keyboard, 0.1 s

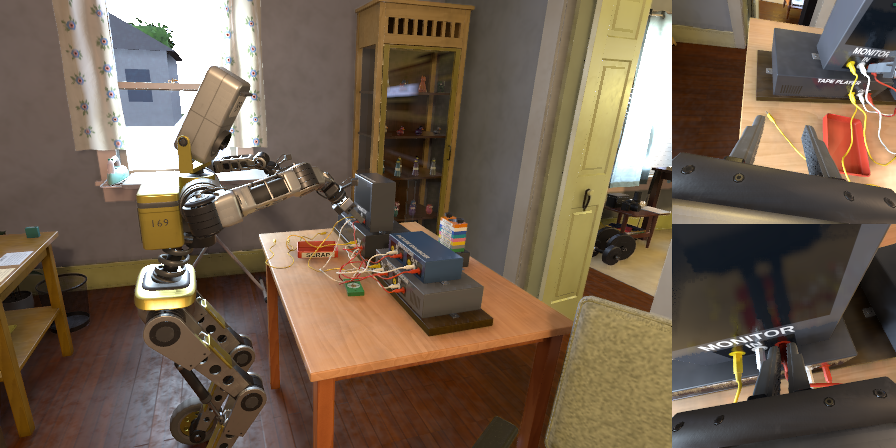R 101 462 1482, 66 72 20, 29 0 -96, 10. L -144 410 1677, 76 64 6, 8 0 -100, 47. Base. Camera 1409, 1 31 95, 100 -2 0

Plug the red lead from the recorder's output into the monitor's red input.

R> z15
